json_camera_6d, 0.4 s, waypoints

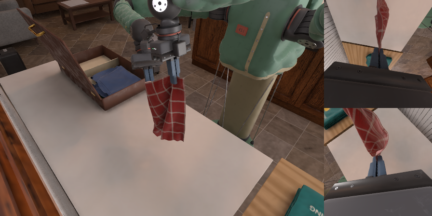R -44 -85 750, 16 99 5, -95 17 -28, 2. L 39 -87 592, 15 86 50, 75 -42 50, 2. Base. Camera 736, 1 -74 -67
{"right": {"position": [-0.044, -0.085, 0.750], "rotation": [0.285, 0.003, -0.959, -0.945, 0.168, -0.280], "gripper": 0.002}, "left": {"position": [0.039, -0.087, 0.592], "rotation": [-0.641, -0.297, 0.708, 0.752, -0.425, 0.503], "gripper": 0.002}, "base": [0.000, 0.000, 0.000]}

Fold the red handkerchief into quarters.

{"right": {"position": [-0.060, -0.102, 0.742], "rotation": [0.446, 0.167, -0.879, -0.882, 0.249, -0.400], "gripper": 0.000}, "left": {"position": [0.040, -0.070, 0.600], "rotation": [-0.666, -0.393, 0.634, 0.742, -0.435, 0.509], "gripper": 0.002}, "base": [0.000, 0.000, 0.000]}
